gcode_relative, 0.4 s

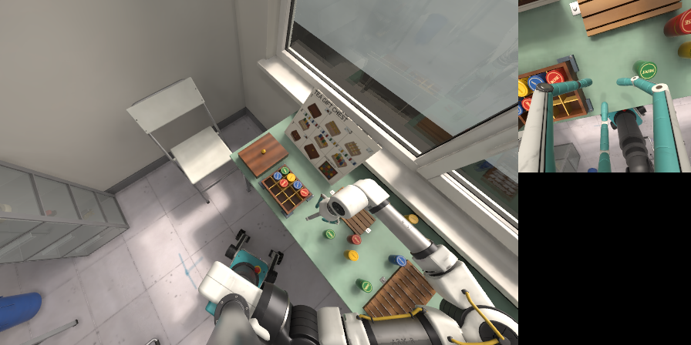R 477 -154 102, 1 1 -100, -93 -37 -1, 56, tips 0 -34 199, 30 17 199, -30 17 199. Base. Camera 259 21 906, 31 18 -93, 49 -87 -1

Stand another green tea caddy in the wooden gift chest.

G91 G1 X-27.4 Y-69.7 Z-12.6 A0.0 B0.0 C0.0 S55.2
